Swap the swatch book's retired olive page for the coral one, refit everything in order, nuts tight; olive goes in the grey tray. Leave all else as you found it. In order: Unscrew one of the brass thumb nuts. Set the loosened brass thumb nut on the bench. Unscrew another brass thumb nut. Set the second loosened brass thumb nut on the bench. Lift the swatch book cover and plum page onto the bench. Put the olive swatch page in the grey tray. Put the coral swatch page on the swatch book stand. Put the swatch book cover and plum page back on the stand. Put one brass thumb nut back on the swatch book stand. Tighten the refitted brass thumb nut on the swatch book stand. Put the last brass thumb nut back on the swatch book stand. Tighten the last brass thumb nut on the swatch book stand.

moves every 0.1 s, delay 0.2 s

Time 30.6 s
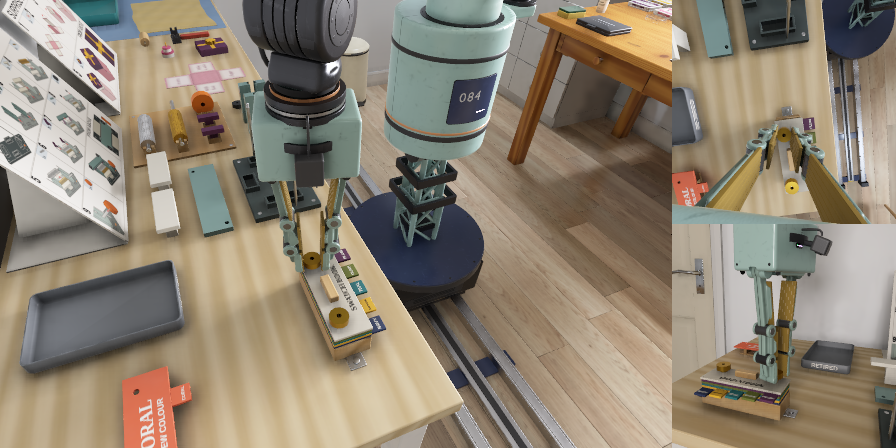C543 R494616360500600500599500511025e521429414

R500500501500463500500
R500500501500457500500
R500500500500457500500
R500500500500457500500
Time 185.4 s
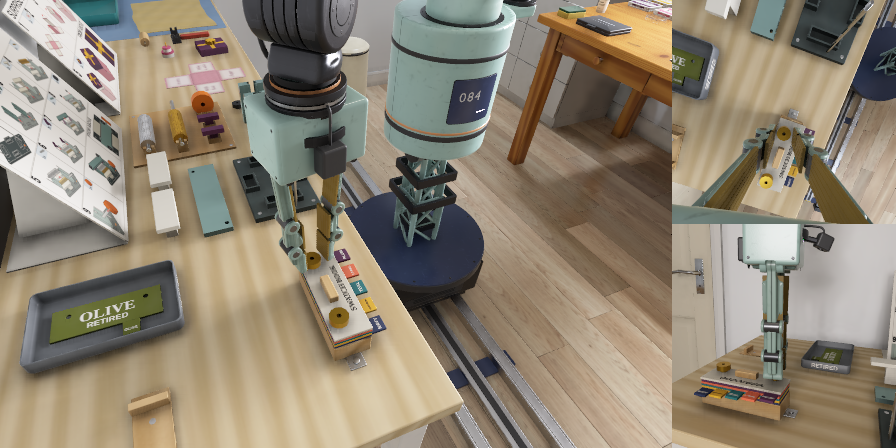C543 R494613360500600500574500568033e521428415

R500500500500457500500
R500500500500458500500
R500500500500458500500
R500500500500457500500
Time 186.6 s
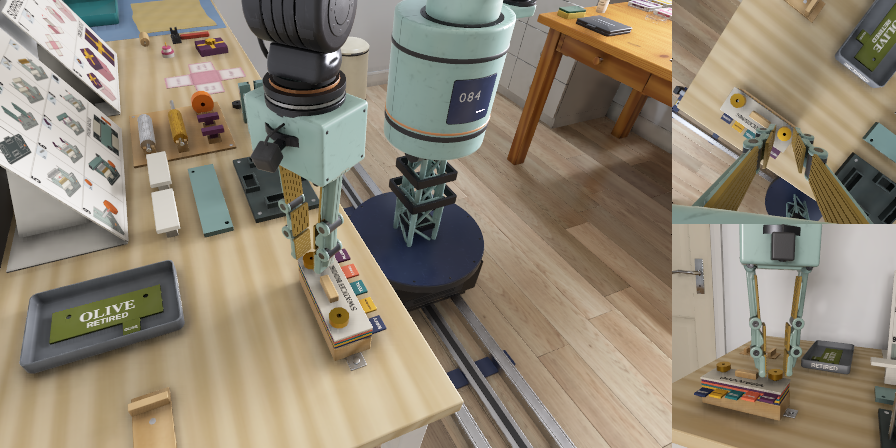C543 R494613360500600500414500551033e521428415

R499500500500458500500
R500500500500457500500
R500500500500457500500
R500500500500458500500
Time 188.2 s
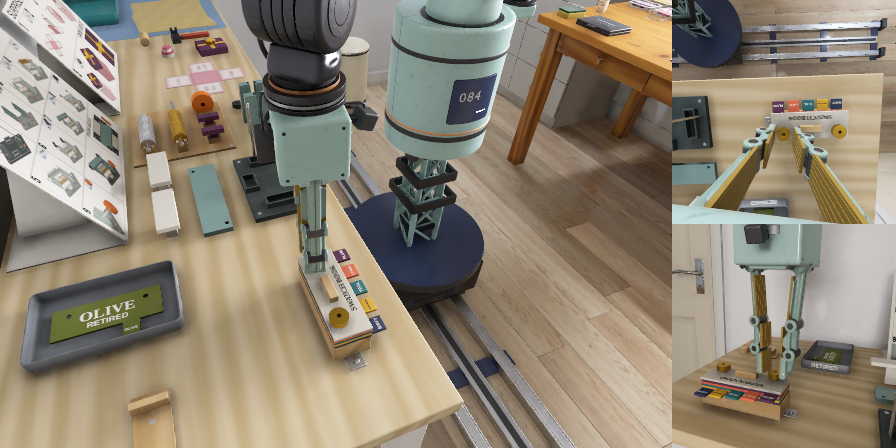C543 R494614360500600500535500406033e521428415

R500504500500491500500
hold
hold
R500500500500501500483
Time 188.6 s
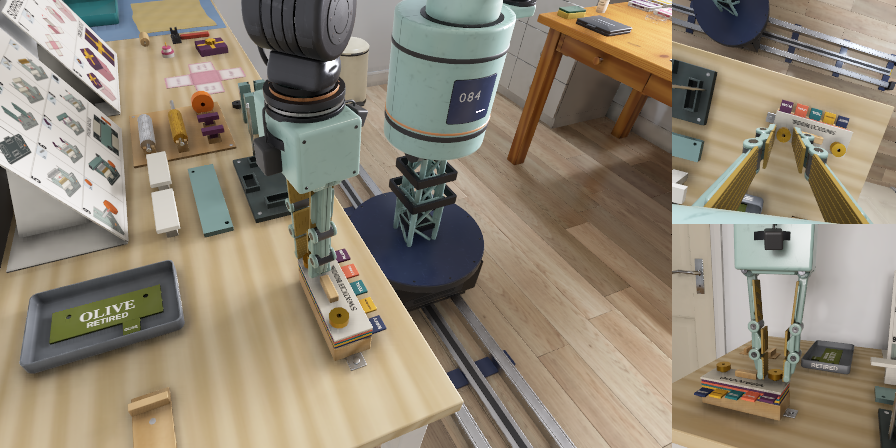C543 R494615360500600500551500414033e521429414

hold
hold
hold
hold
hold
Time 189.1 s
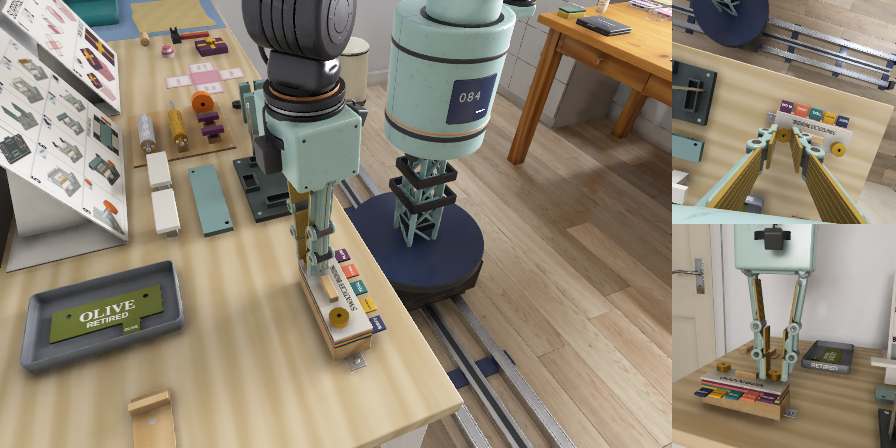C543 R494615361500600500550500414025e521429414

R500500500500507500500
R500500500500524500500
R500500500500537500500
R500500500500542500500
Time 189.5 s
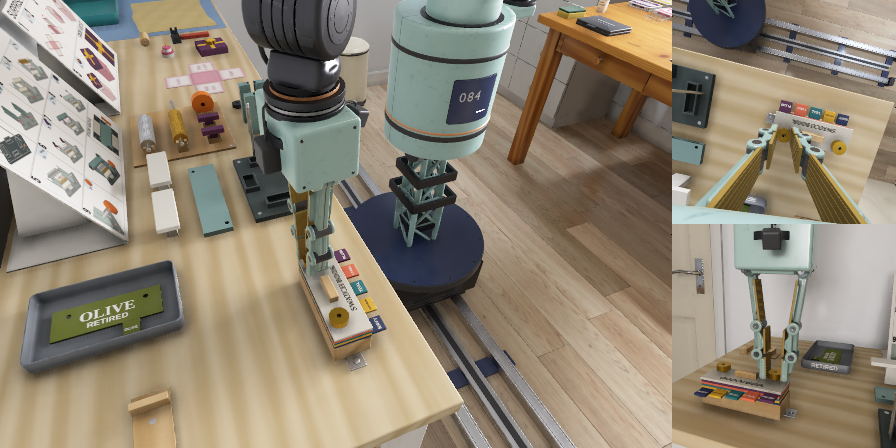C543 R494615361500600500537500407025e521429414

R500500500500542500500
R500500500500542500500
R500500500500543500500
R500500500500543500500
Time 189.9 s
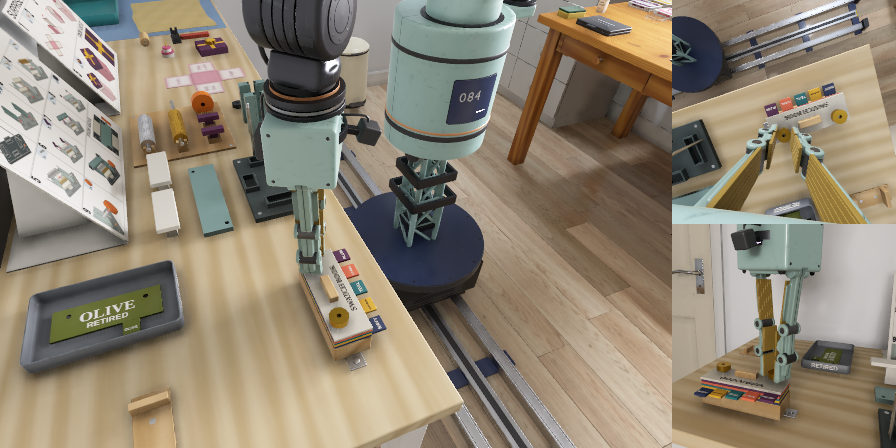C543 R494615361500600500478500403025e521429414

R500500500500543500500
R500500500500542500500
R500500500500543500500
R500500500500543500500
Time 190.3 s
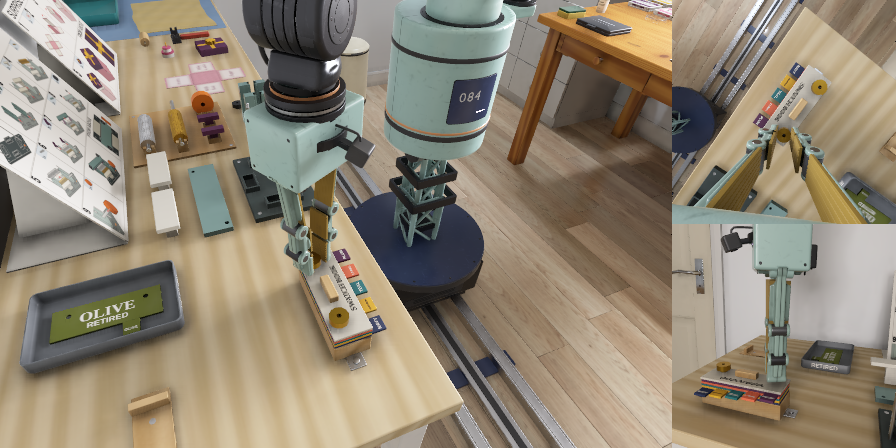C543 R494615360500600500425500434025e521429414

R500500500500542500500
R500500500500542500500
R500500500500543500500
R500500500500542500500
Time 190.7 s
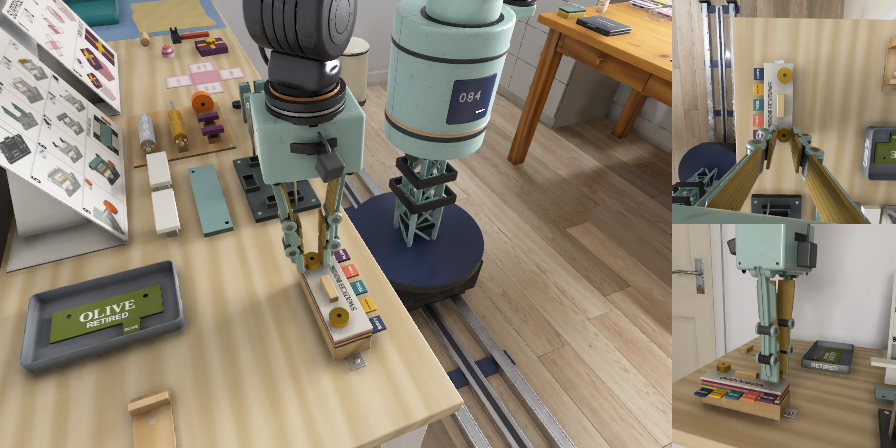C543 R494615360500600500401500489025e521429414

R500500500500542500500
R500500500500542500500
R500500500500543500500
R501500500500543500500
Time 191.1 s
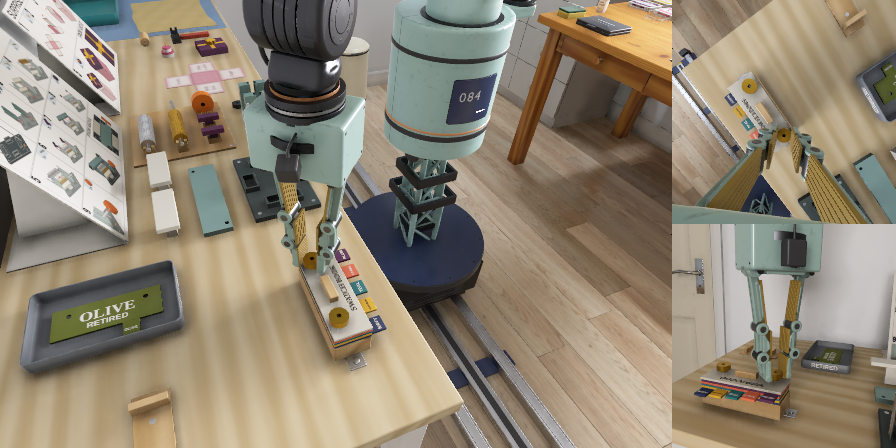C543 R494615360500600500412500548025e521429414

R501500500500542500500
R501500500500542500500
R500500500500543500500
R501500500500543500500
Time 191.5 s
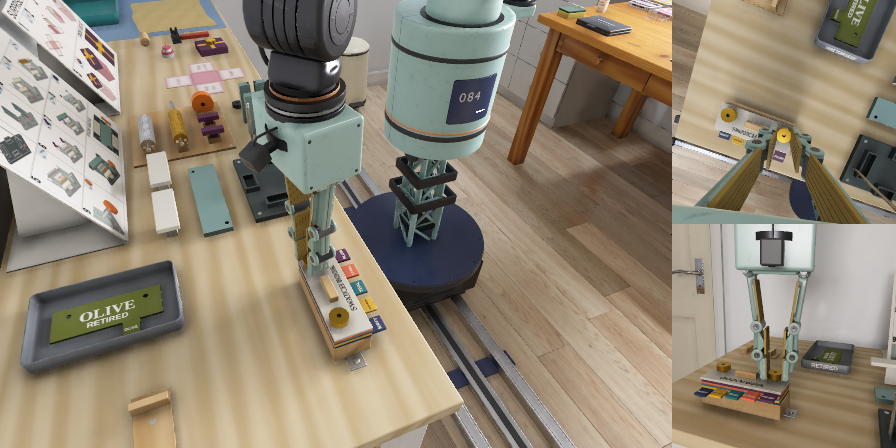C543 R494615360500600500456500590025e521429414

R501500500500543500500
R501500500500542500500
R501500500500542500500
R501500500500543500500
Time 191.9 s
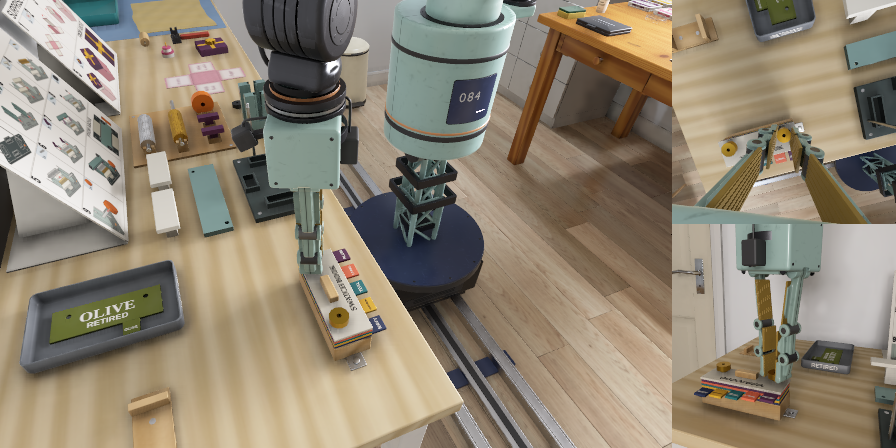C543 R494615361500600500516500599025e521429414

R501500500500543500500
R501500500500542500500
R501500500500542500500
R501500500499543500500
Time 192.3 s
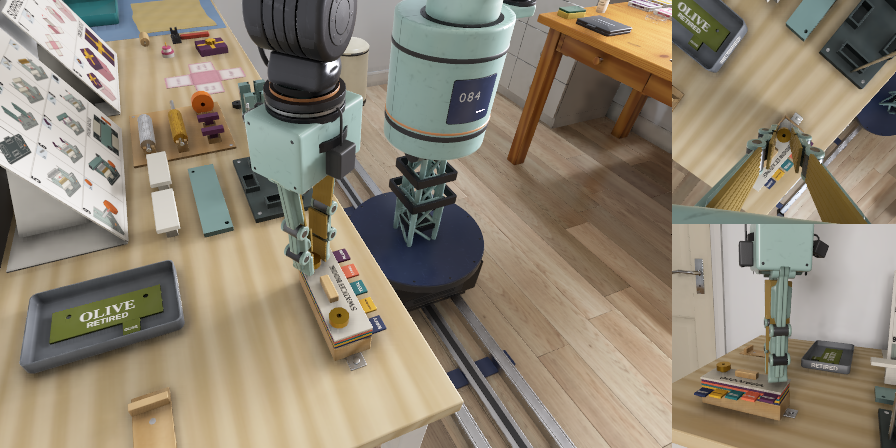C543 R494615361500600501570500571025e521429414

R501500499499543500500
R501500499500542500500
R500500499500542500500
R500500499500542500510
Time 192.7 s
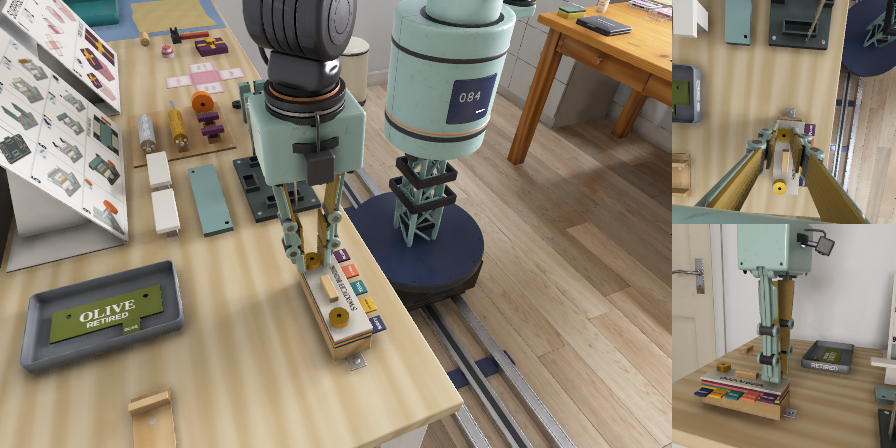C543 R494615361500600500598500518025e521429414

R500500499499530500508
R500500499499514500500
hold
hold
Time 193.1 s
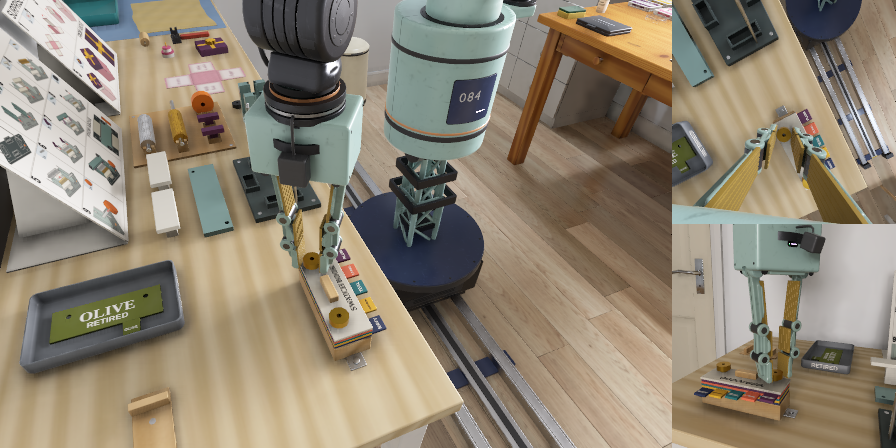C543 R494615360500600500597500475033e521429414

hold
R501496501500491500500
R500493500500482500500
R500494500500471500500
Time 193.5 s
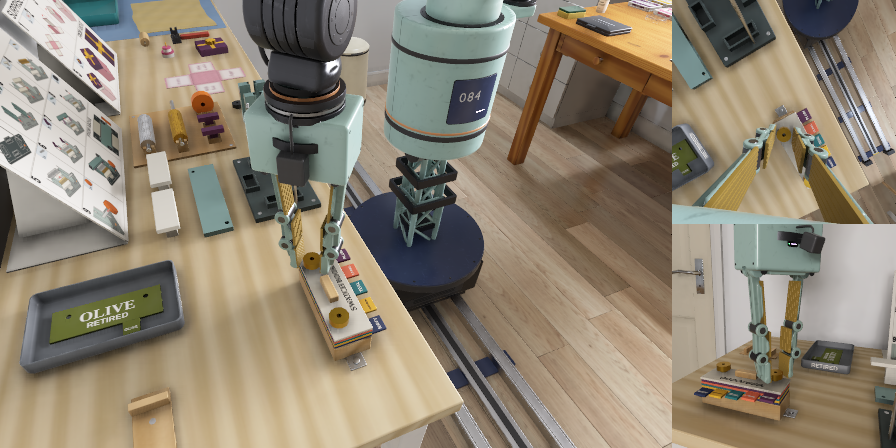C543 R494615360500600500598500479033e521429414

R500498500500462500500
R500500500501457500500
R500500500500457500500
R500500500500458500500
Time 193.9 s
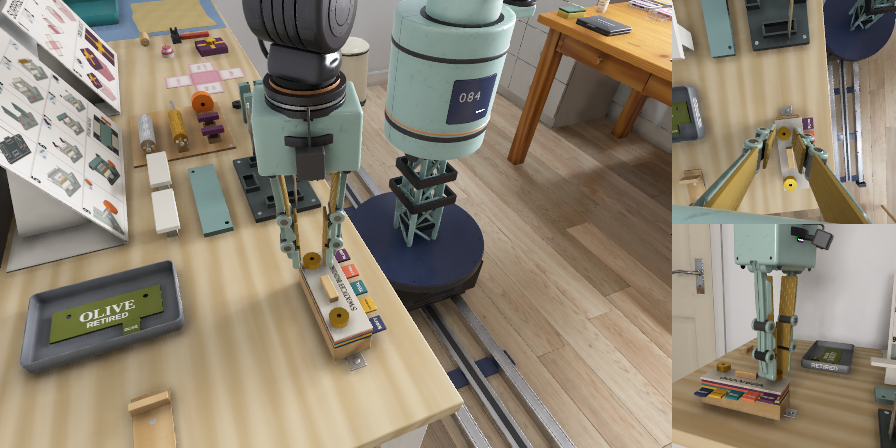C543 R494613361500600500596500529033e521428415

R500500500500458500500
R500500500500457500500
R500500500500457500500
R500500500500457500500
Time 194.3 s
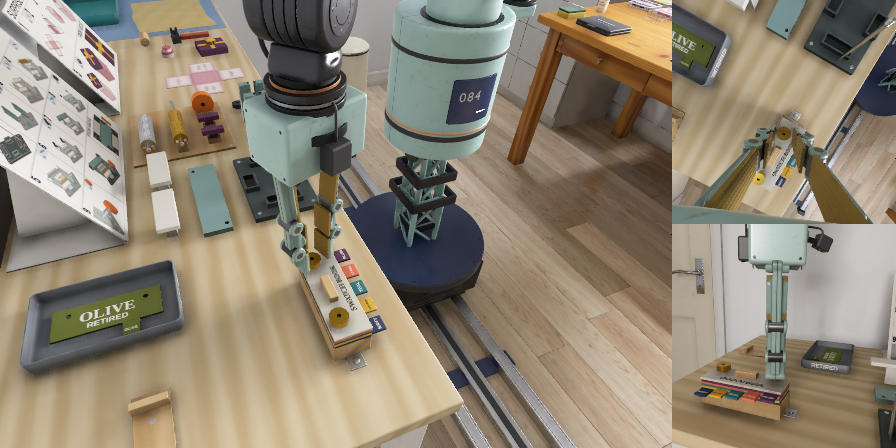C543 R494613360500600500562500579033e521428415

R500500500500457500500
R500500500500458500500
R500500500500458500500
R500500500500457500500
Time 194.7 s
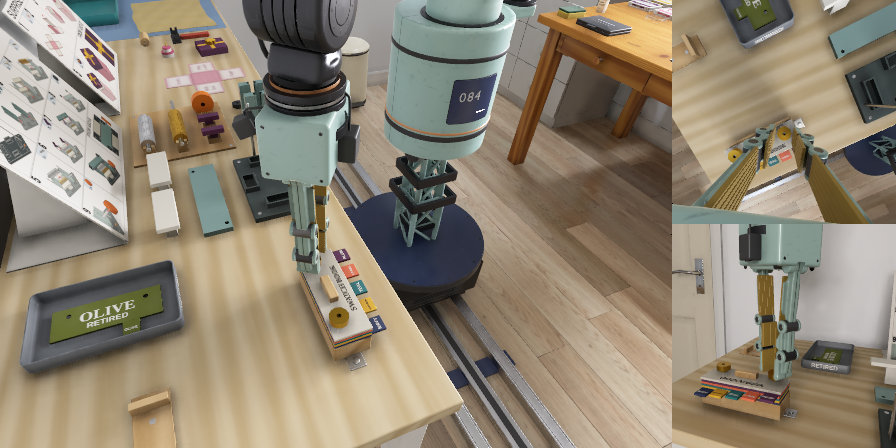C543 R494613361500600500504500600033e521428415

R500500500500457500500
R500500500500457500500
R500500500500458500500
R500500500500457500500
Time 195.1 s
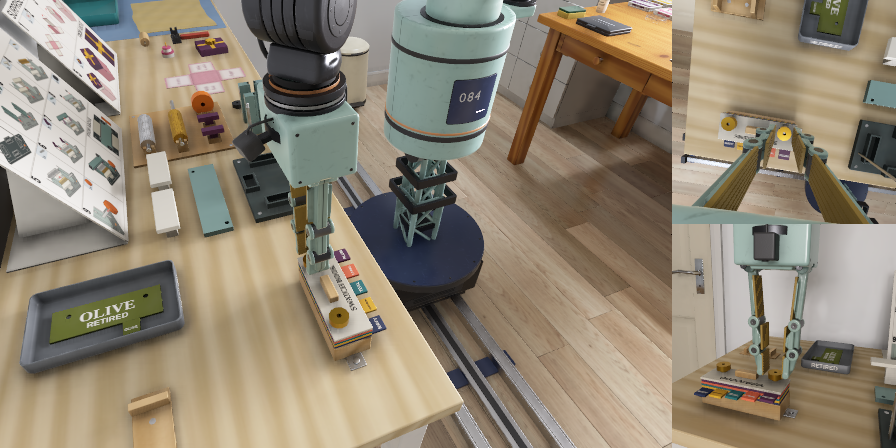C543 R494613361500600500446500584033e521428415

R500500500500457501500
R500500500500458501500
R500500500500458500500
R500500500501457500500
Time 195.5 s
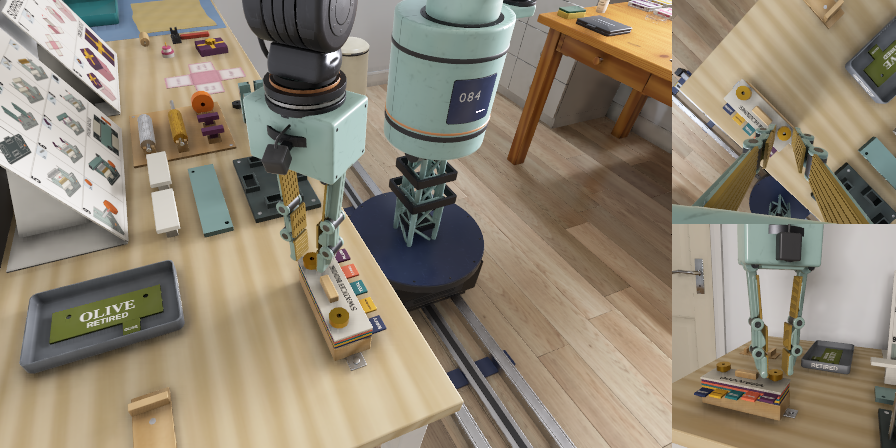C543 R494613360500600500407500537033e521428415

R500500500500457500500
R500500500500457500500
R499500500500457500500
R500500500500458500500
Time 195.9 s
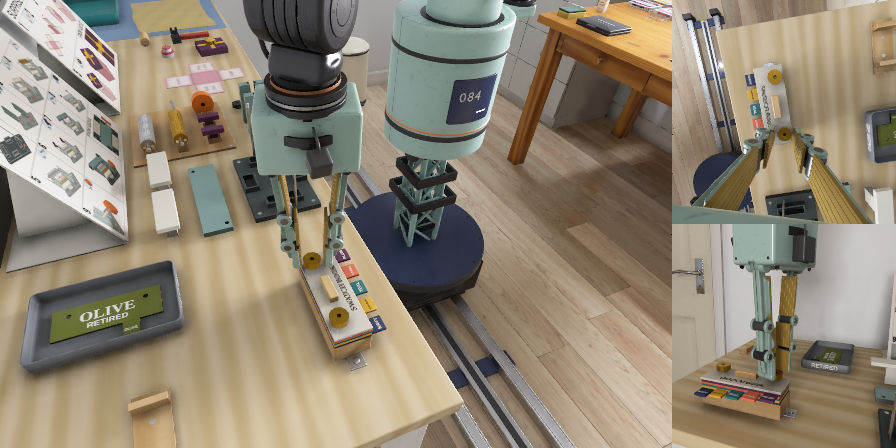C543 R494613361500600500403500476033e521428415

R500500500500458500500
R500500500500457500500
R500500500500457500500
R500500500500457500500
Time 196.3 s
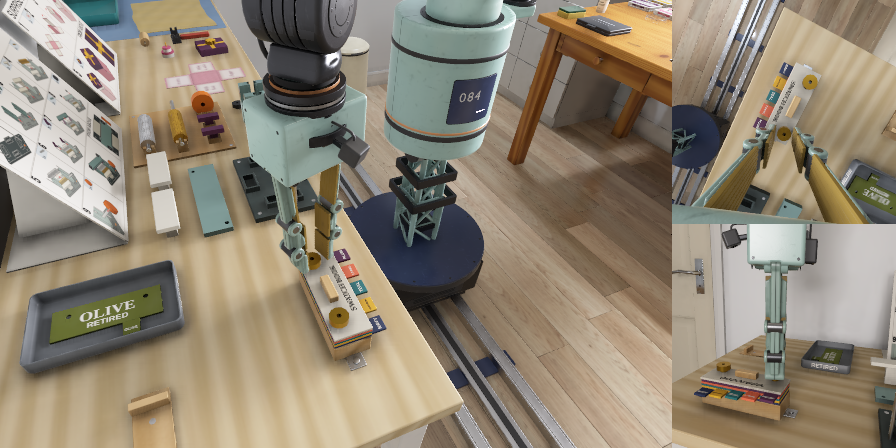C543 R494613361500600500435500424033e521428415

R500499500500458500500
R500500500500458500500
R500501500500457500500
R500500500500457500500
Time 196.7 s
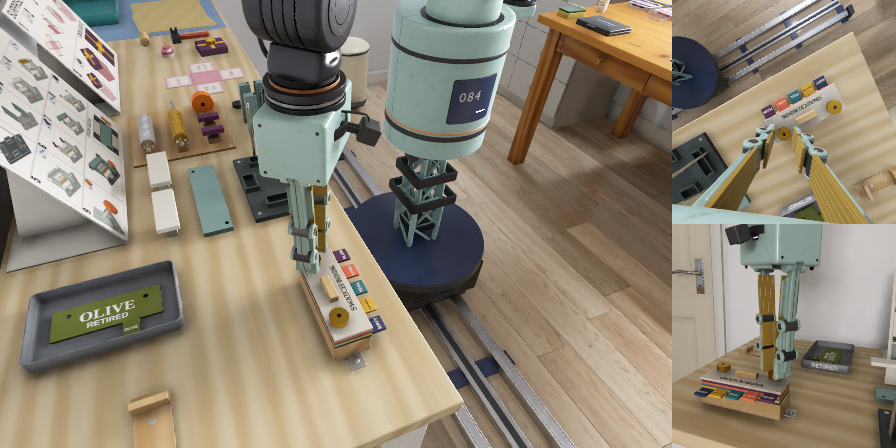C543 R494613360500600500491500400033e521428415

R500501500500462500500
R500505500500470500500
R500507500500481500500
R500505500500491500500
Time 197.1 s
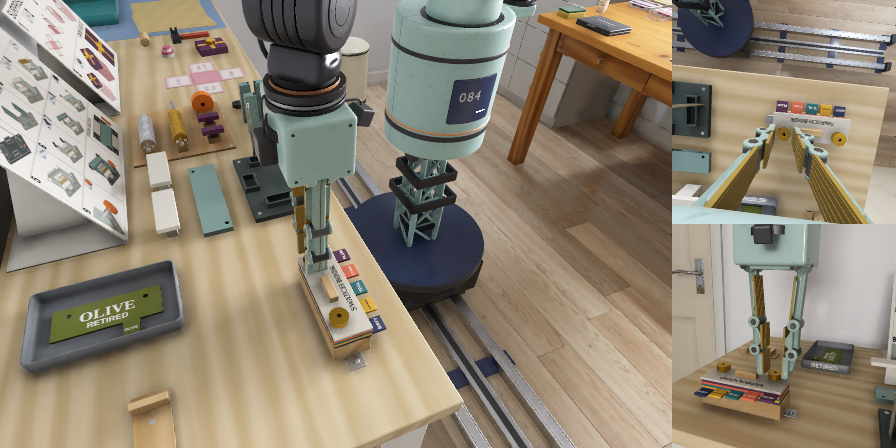C543 R494614361500600500544500410033e521428415

R500501500
hold
R500500500500501500483
hold
hold
